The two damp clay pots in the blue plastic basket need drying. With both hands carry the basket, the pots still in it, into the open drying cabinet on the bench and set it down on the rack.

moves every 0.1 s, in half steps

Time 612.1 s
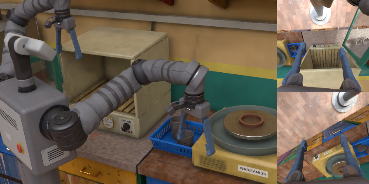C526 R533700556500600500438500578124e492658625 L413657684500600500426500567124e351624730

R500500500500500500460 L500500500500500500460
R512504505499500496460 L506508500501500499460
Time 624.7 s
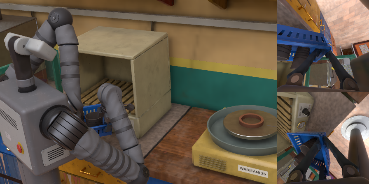C526 R446739666483587546522549416004e479751592 L397738662465580548411487457005e413613670

R496452544504510499500 L498460564498500510500
R506444558507514499500 L509454583498504510500
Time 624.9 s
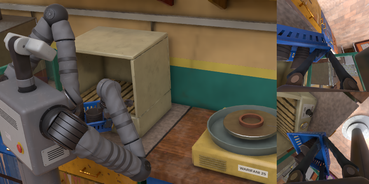C526 R446736670484587547520549415004e481748596 L397734668467580549409487460005e408610674

R516442569507516499500 L519452600498508510500
R528448574507520499500 L531458611501512510500
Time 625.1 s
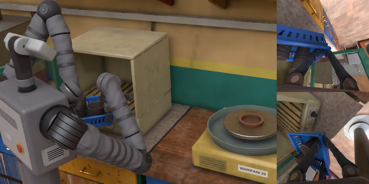C526 R448731676486587547516549414004e483743602 L399730676469581550408487464005e401606679

R534454574506522498500 L538464616501514510500e440492580
R535464573506524498500 L542472617501516510500e453514603
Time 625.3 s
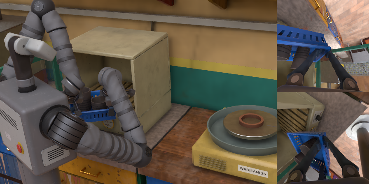C526 R452728683489587548510549413004e483739607 L402727686472580553405487471005e394604685

R537470572506526498500 L545482620501518510500e457532618
R534482571506530498500 L545492623501520510500e462540611
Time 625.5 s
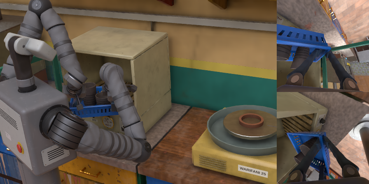C526 R454727688492587548505549413004e483737611 L405725694475581554404487476005e388605696

R531488569507532496500 L545498623502522509500e462546605
R527496567507532496500 L542506623502524509500e462556605
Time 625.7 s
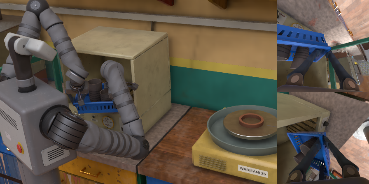C526 R458726695498587549495549413004e481735615 L410725707482581556402487487005e383608705

R523502565507534496500e465500533 L542512623504526510500e460566605
R520508565507534496500 L544518622504526510500e458574601
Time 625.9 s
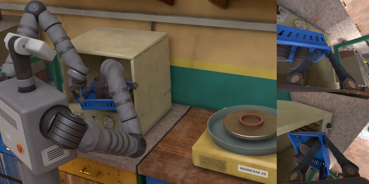C526 R460727699501587549489549414004e478735618 L413725714486580558401487494005e378614715

R520512562506536495500 L545522620504528510500e457578594
R519514561504536496500 L549526619502528509500e459582584
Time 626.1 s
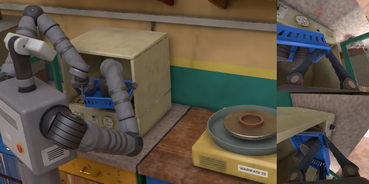C526 R462729705506587549480549415004e475735621 L417727725492580559401487504005e372620724

R520516559504536496500 L554526615505528509500e463586576
R522516555506534495500 L557526607505526509500e473584564
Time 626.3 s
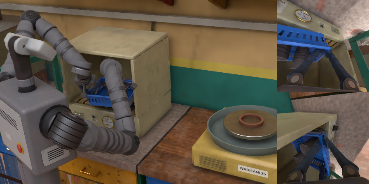C526 R465731711513587547469549418004e471735624 L423730737500580559402487517005e365628732

R524514548506532495500 L555524595505524509500e487576549
R522510540506528495500 L552520580505520509500e502554530
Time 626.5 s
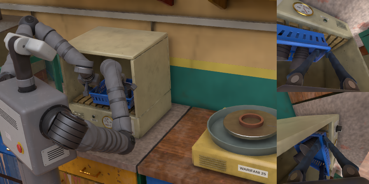C526 R467733715517587546462549422004e466736626 L427732745505580559404487526005e361636738

R521506532503522495500 L546518564505514509500e513542521
R513510523503516495500 L533520546507508507500e523534514
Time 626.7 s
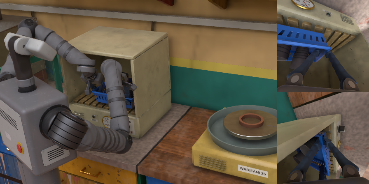C526 R469734718519587546458549424004e463736628 L431733749508580559406487531005e358640740

R506514516e484508500 L520524528e531528510
R499516508e493512493 L508526515
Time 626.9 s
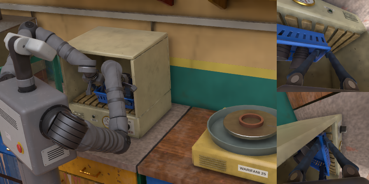C526 R470736719521587545456549425004e461736629 L433734752510580559407487534005e358644742

R497512503503502495500e503508492 L504524507
hold
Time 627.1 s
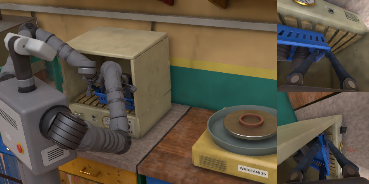C526 R470737719522586545456550425004e462736628 L433736752511580559407488534005e357646743

R500500500500500500500 L500500500500500500500
hold
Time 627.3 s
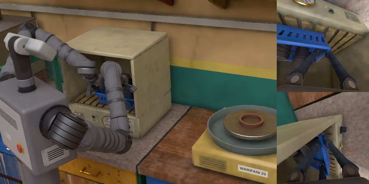C526 R470737719522587545456550425004e463736628 L433736752513580558407490535004e357646743

hold
L499502501
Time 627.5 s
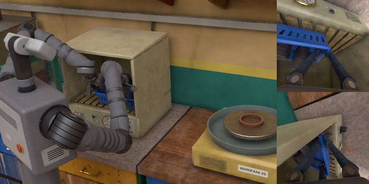C526 R470737719522587544456549425004e463736628 L433736752513580558407491534004e356646743

hold
hold
Le522478489
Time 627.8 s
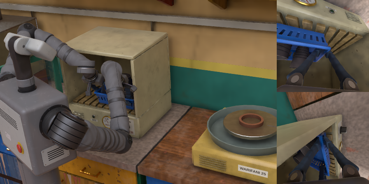C526 R470737719522587544456549425004e463736628 L433736752513580558407491535004e355646743

Le531456478
Le539438468
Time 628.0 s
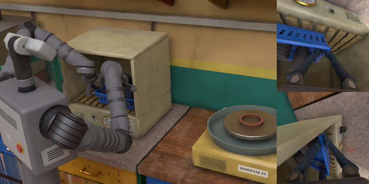C526 R470737719522587544456549425004e463736628 L433736752514580558407491534004e356644742

Le543436464
hold
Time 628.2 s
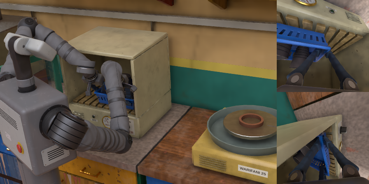C526 R470737719522587544456549425004e463736628 L433736752514580558407491535004e358639739

hold
hold
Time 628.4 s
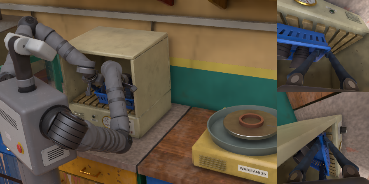C526 R470737719522587544456549425004e463736628 L433736752514580558407491534004e360636738

hold
R501502501 L499506501
R501504501501500499522 L499510501502500506536
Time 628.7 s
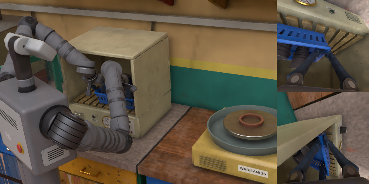C526 R470737719522587544456549425004e463736628 L433736752514580558407491534004e359636738

L499512501
hold
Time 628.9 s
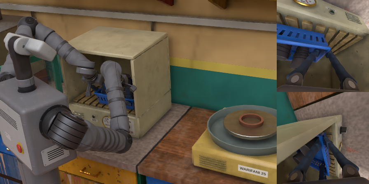C526 R470737719523587544457549425003e463735629 L433737752513581558407491535017e359637738

hold
R500504500
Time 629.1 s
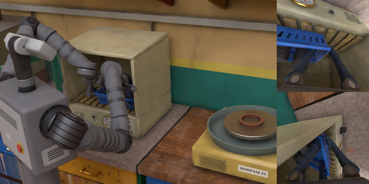C526 R471737720523587544456549425021e463736628 L433737752512580558407489534042e361637738

hold
R499496499 L499496499501498501500e501504501
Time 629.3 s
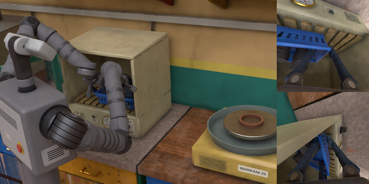C526 R470737719522587545456550425028e462736628 L433737752512580559407488534042e362637738

R496480493 L495482494503498503500e499502501
R492460485501502499500 L491464484504496507500e496498498
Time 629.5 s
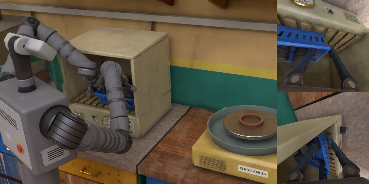C526 R470736719522587545456550425028e463736628 L433736752510580560407487533042e362637738

R487440474503502497500 L492446470505496509500e499494496
R487432461 L499438453504496507500e507494496
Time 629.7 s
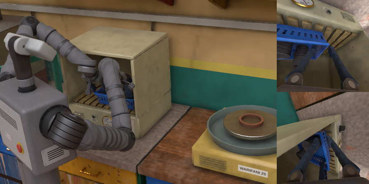C526 R469730716524586546456551426028e466733628 L432731749507579561407484532042e361636738

R496434435 L509440428502498506500e525490492
R505444412501500501500 L517450405e549480480
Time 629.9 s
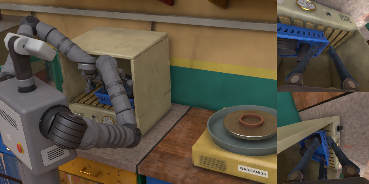C526 R468724711524585546456552427028e473729627 L433725742506579561407483532042e362636737

R513460397 L519466392
R512478396 L518480393
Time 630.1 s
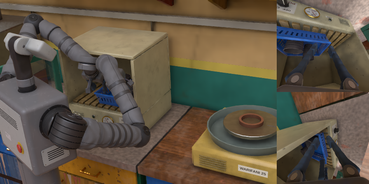C526 R469721702524585547456553427028e483725622 L434722732506579562407482532042e368633735

R508492410 L510492411
R506498431 L506498431
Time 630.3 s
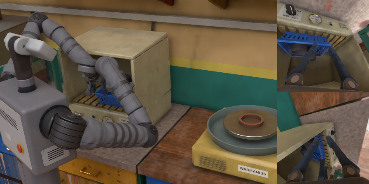C526 R470720694524585547456553427028e491722616 L435722725506579562407482532042e374631732

R503500458 L502500460
L500502482
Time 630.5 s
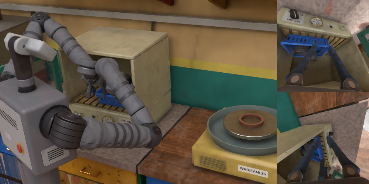C526 R470720691524585547456553427028e494721612 L435722722506579562407482532042e377631731

R500502494
R500502500497500500500
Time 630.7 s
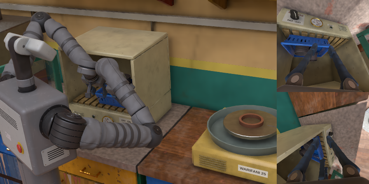C526 R470720690523585547456552427028e495720612 L435722721505579561407482531042e378631730

hold
hold
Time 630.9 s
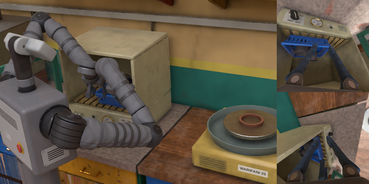C526 R470720690524586546456552426028e495720612 L435722721506579561407482532042e378631730

hold
hold
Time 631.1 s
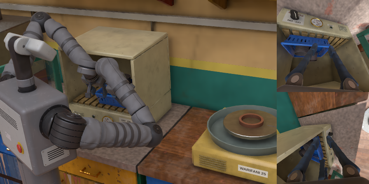C526 R470720690524586546456552426028e495720612 L435722721506579561407482532042e378631731

hold
hold
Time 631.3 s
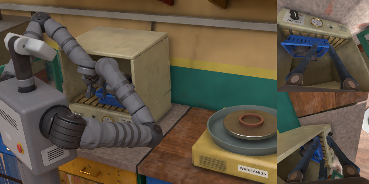C526 R470720690524586546456552426028e495720612 L435722721506579561407482532042e378631731

hold
hold
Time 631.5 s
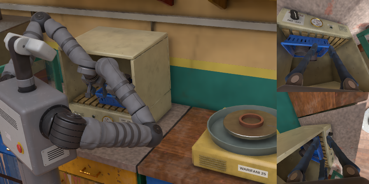C526 R470720690524586546456552426028e495720612 L435722721506579561407482532042e378631731

hold
hold
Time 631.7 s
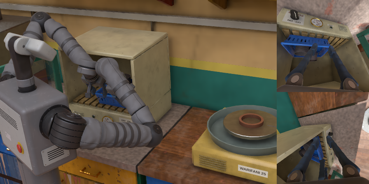C526 R470720690524586546456552426028e495720612 L435722721506579561407482532042e378631731

done
